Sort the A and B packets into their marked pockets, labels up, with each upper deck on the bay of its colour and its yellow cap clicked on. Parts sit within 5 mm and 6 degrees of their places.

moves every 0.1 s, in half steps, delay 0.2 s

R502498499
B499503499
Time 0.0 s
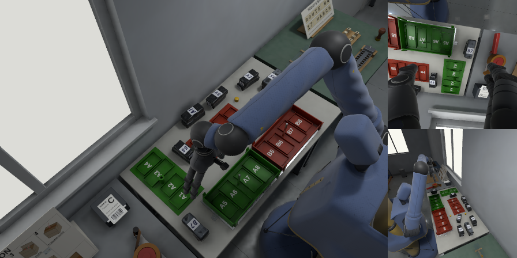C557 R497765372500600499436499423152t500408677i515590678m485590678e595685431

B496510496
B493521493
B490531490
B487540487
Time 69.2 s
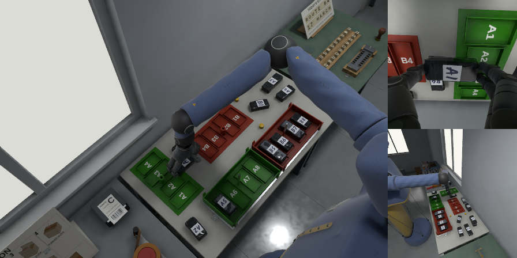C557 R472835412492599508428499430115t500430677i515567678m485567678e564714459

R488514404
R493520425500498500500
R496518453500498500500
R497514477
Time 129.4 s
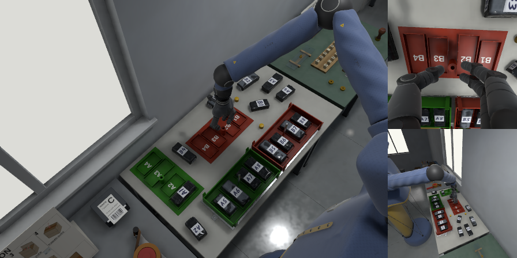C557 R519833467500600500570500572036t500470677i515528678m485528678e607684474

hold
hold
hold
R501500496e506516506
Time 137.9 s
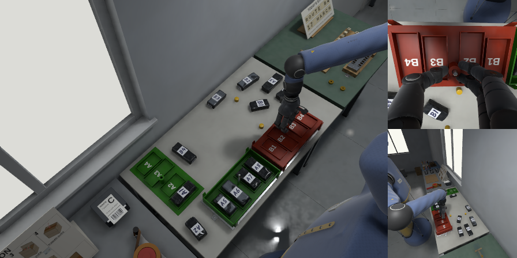C557 R594830460507599488426497433019t500479676i515523679m485520677e686701473

Rm500505501
hold
hold
hold
R500486497
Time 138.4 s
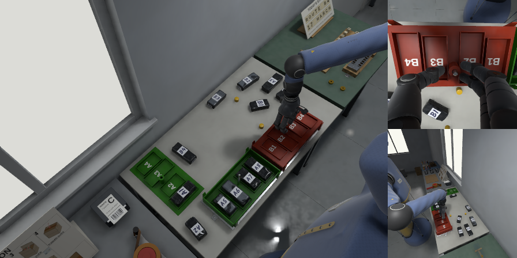C557 R594830460507599488426497433034t500471677i515527678m485528678e686701473

R500474497
R497462497e507484496
R494458500e503480497
R482468507503500500500
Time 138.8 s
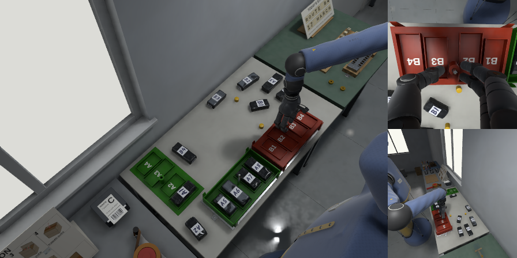C557 R594827460507599488426497433034t500471677i515527678m485528678e687701473

R469486514504498501500
R452508526507496504500
R435524537508496506500
R425542541510496507500e434514519
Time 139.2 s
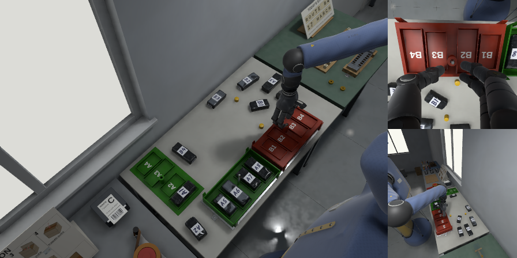C557 R587823464505600492427498432034t500471677i515527678m485528678e682697474

R424552543510496507500e434518519
R439554533508496506500e443526514
R458548523508496506500e462524510
R479536510e483524506
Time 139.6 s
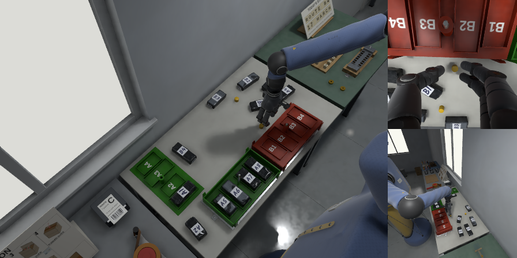C557 R572834473502600497429500429034t500471677i515527678m485528678e667701478

R492520503
hold
hold
R500498497
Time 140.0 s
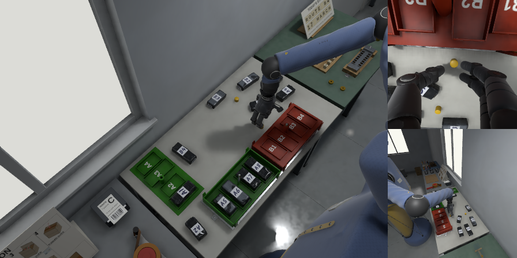C557 R569840475500600500430500429034t500471677i515527678m485528678e663703479

R500498497
hold
hold
R500504494
R503512492
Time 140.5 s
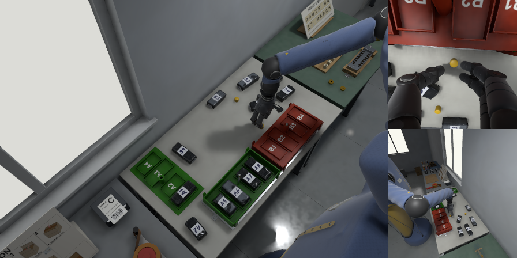C557 R569840475500600500430500429034t500471677i515527678m485528678e664704479

R503520492
R501526493
R501526496501500501500
R500522497t500504500i500496500m500495500
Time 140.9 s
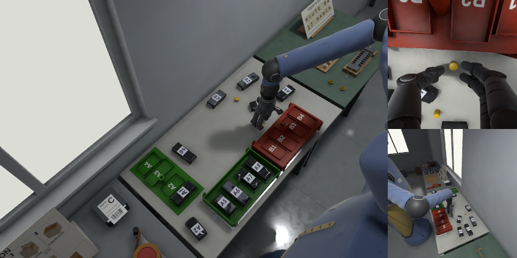C557 R569845474500600500430500429034t500471677i515527678m485528678e663707479

R500516497t500505500m500494500
R500510497t500505500i500496500
R500504497t500505500i500496500m500494499
R500500497t500505500i500496500m500494499
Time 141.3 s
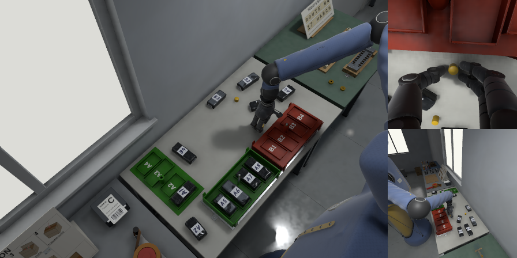C557 R569849474500600500430500429027t500475677i515524678m485524678e663709479

R500500497t500505500i500496500m500495500
Rt500505500i500496500m500496500
R500488497t500505500i500496500m500496500e500490500
R500474497t500499500i500496500m500501500e501484499
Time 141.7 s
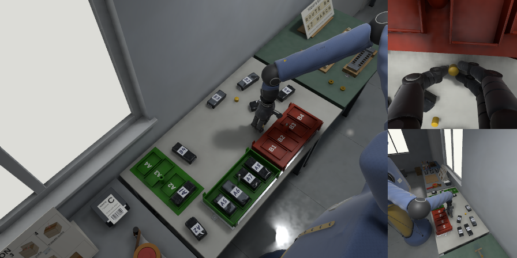C557 R569850474500600500430500429016t500480677i515520678m485518678e663710479

R503452494t500504498i500498499m500497498
R510432493t500512495i500493497m500491496
R518418487t500519492i500489495m500486495
R528420480t500520491i500486494m500484494e542464489
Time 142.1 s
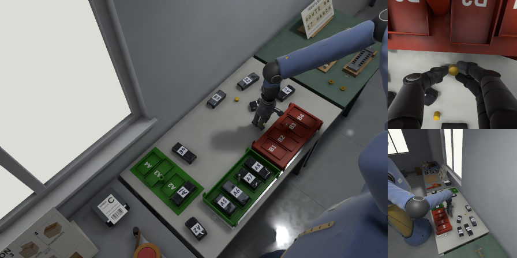C557 R570840473499600500430500429013t500482676i515518678m485517677e666704479

R537424474
R548432469t500518492i500486495
R559442460
R568448457
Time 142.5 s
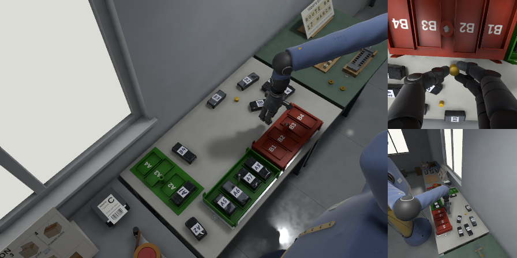C557 R577826469499600501430500429010t500484676i515517677m485516677e674698476

R562460460e568492474
R551472466
R531492477
R514506486
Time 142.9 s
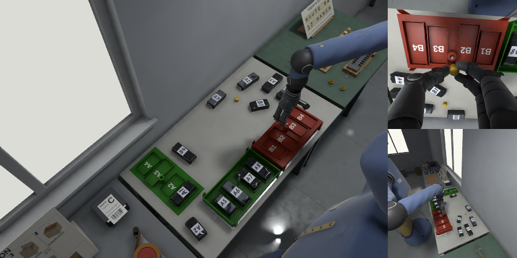C557 R592815460499600501430500429010t500484676i515517677m485516677e693696470

R504514493t500516493i500487495m500487495
R500514497t500512495i500490496m500490496
R500508497
hold
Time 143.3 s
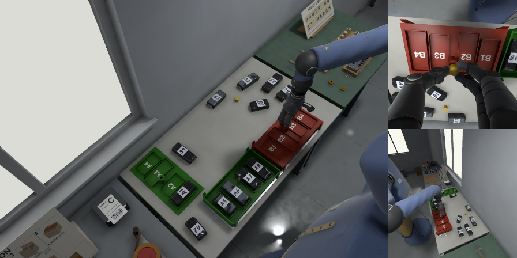C557 R594818459499600500430500429011t500484676i515517677m485516677e694697469

R500496497
hold
hold
hold
hold
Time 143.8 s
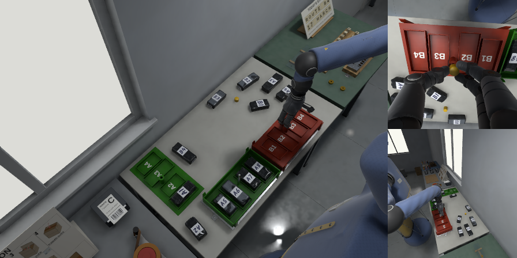C557 R594819459500600500430500429011t500484676i515518677m485516677e694697470

R500500497
R501502499501500499500
R500506500
R499506499
R500506497
